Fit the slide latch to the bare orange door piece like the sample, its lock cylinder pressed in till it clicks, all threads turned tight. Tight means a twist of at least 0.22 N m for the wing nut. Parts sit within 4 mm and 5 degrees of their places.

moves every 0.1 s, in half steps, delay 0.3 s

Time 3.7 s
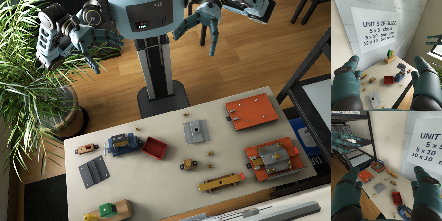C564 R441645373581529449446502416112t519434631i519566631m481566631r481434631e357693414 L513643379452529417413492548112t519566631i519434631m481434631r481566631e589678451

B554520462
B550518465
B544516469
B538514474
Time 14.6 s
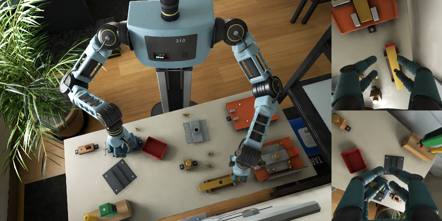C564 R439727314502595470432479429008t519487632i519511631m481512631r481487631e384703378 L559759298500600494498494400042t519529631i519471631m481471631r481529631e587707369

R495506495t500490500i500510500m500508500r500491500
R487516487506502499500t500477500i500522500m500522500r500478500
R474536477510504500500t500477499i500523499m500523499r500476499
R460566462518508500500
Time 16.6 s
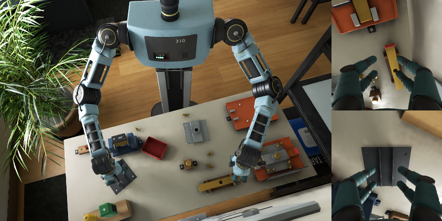C564 R422771298500600500424499435046t519469631i519531631m481531631r481468631e397709369 L559760298500600494498494400042t519529631i519471631m481471631r481529631e587707369

R497532497
R498538499
R499538496
R500536498
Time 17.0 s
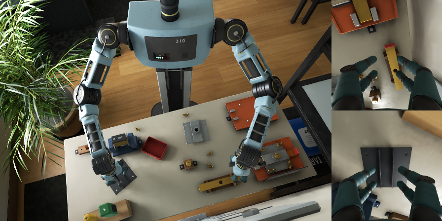C564 R422773298499600500424499435046t519469631i519531631m481531631r481468631e398709369 L559760297500600494498494400042t519529631i519471631m481471631r481529631e587707369

R499530496
R497524497
R497518497
hold
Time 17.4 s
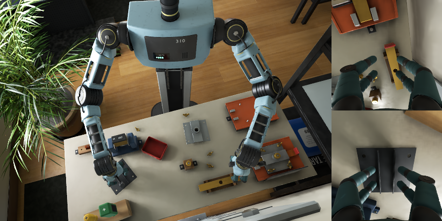C564 R422778298500600500424499435046t519469631i519531631m481531631r481468631e399710369 L559760297500600494498494400042t519529631i519471631m481471631r481529631e587707369

hold
hold
Rt500504500i500495500m500495500r500504500
hold
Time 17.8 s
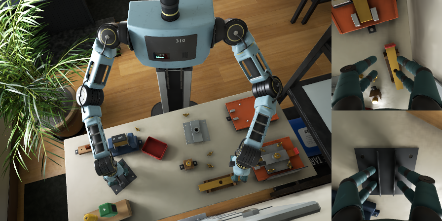C564 R422780298500600500424500435046t519469631i519531631m481531631r481469631e400710369 L559760298500600494498494400042t519529631i519471631m481471631r481529631e587707369

Rt500505500 L497502497
Rt500505500i500495500m500495500r500505500
Rm500495500
Rt500504500i500501500m500495500r500504500
Rt500504500i500501500m500495500r500505500
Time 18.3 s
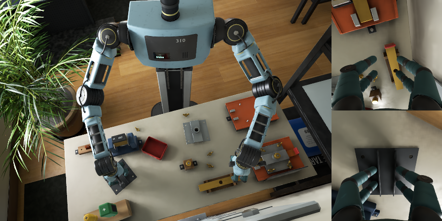C564 R422780298500600500424500435039t519472631i519527631m481528631r481471631e400710369 L559760298500600494498494400042t519529631i519471631m481471631r481529631e587707369

Rt500499500m500499500
Rt500501500i500499500r500500501
Rt500504499i500493499m500493498r500505499
Rt500508498i500488497m500487496r500511497
Rt500510497i500485496m500483495r500515496
R497508497
R497504497m500485496
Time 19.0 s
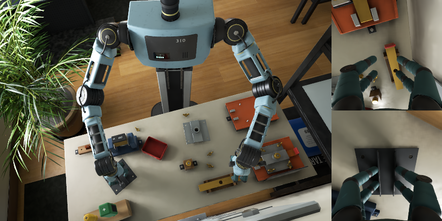C564 R422780298500600500424500435034t519475631i519525631m481525631r481475631e400710369 L559760298500600494498494400042t519529631i519471631m481471631r481529631e587707369

R497496497
R497482497
R497466497
R497452497
R498448499
R500458498
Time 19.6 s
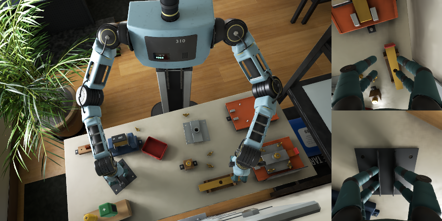C564 R422779298499600500424499435033t519476630i519525631m481524631r481476631e400710369 L559760297500600494498494400042t519529631i519471631m481471631r481529631e587707369

hold
hold
hold
hold
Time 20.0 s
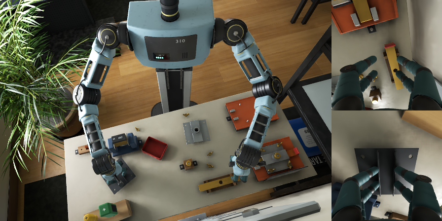C564 R422772298499600499424499435033t519476630i519525631m481524631r481476631e397708369 L559759298500600494498494400042t519529631i519471631m481471631r481529631e587707369

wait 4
R500502498
hold
hold
hold
R497476497 L499504496502496500500
R497446497e492492502 L498504492502494500500
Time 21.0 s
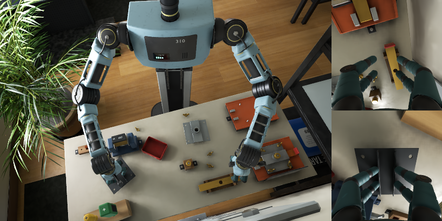C564 R422770298499600499424499435033t519476630i519525631m481524631r481476631e397708369 L559760297500600494498494400042t519529631i519471631m481471631r481529631e587707369

R497406497 L498504490502488501500
R500378500 L497504486502486501500
R508360506496498499500 L498506484504482501500
R519354518489494498500 L498508482504480501500
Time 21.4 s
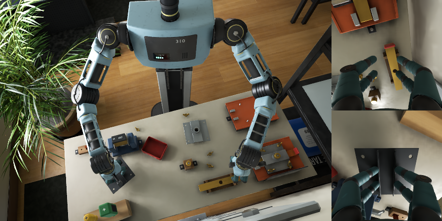C564 R422766298500600499424499435033t519476630i519525631m481524631r481476631e396707369 L559760297500600495500495400042t519529631i519471631m481471631r481529631e587707369

R535366535479486499500 L498512482504476501500
R553384553471478498500e462492531 L498514482504476501500
R572406574467472499500 L498522482504478499500
R588424587467468501500 L498528484504480499500
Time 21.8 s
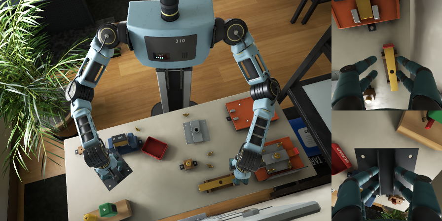C564 R423747299500600497425498434033t519476630i519525631m481524631r481476631e392703369 L559760295500600497508497400042t519529631i519471631m481471631r481529631e585707367

R593442591474466502500e479490517 L499534488
R592456588482466502500e490486500 L500534490502492500500
R576468573490470502500e495480487 L499530494
R556480555496478501500e502480481 L499524496
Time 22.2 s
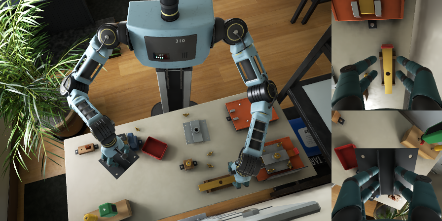C564 R435729310501598478435484425033t519476630i519525631m481524631r481476631e386702375 L559763293500600499522500402042t519529631i519471631m481471631r481529631e581707364

R532490534500486500500e502484481 L497516497
L497510497
hold
R500502500
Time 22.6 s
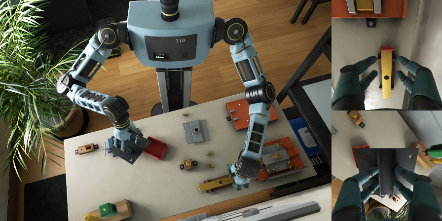C564 R447724321503596472448478418033t519476630i519525631m481524631r481475631e383699375 L560767292500600500524500403042t519529631i519471631m481471631r481529631e579708364

hold
hold
hold
hold
hold
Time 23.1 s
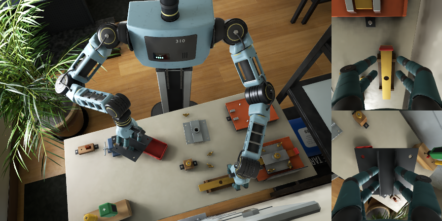C564 R448724322504596472449478417033t519476630i519525631m481524631r481475631e383697374 L560768292500600500524500403042t519529631i519471631m481471631r481529631e579708364

L500504498
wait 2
L498512499
L498520499
L498530500
L498536500
L500536498
L500534498
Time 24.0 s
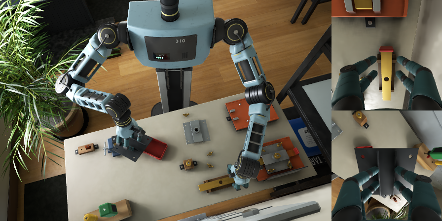C564 R448724322504596472449478417033t519476630i519525631m481524631r481475631e383698374 L560769292500600500524500403042t519529631i519471631m481471631r481529631e579708364

L500530498
L498524499
hold
hold
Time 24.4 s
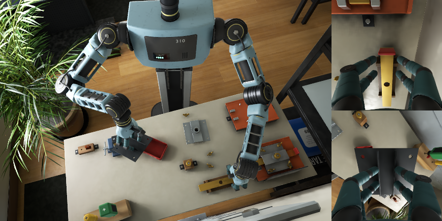C564 R448724322504596472449478417033t519476630i519525631m481524631r481475631e383698374 L560774292500600500524500403042t519529631i519471631m481471631r481529631e578709364

hold
hold
Lt500495500i500505500m500505500r500495500
hold
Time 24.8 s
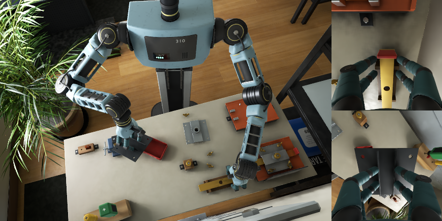C564 R448724322504596472449478417033t519476630i519525631m481524631r481475631e383698374 L560777292500600500524500403042t519529631i519471631m481471631r481529631e577710364

Lt500495500i500505500m500505500r500495500
Lt500495500i500505500m500505500r500495500
Lt500495500i500505500m500505500r500495500
Lt500495500i500505500m500505500r500495500
Rt500508498r500515495 Lt500501500i500500499m500502500r500499500
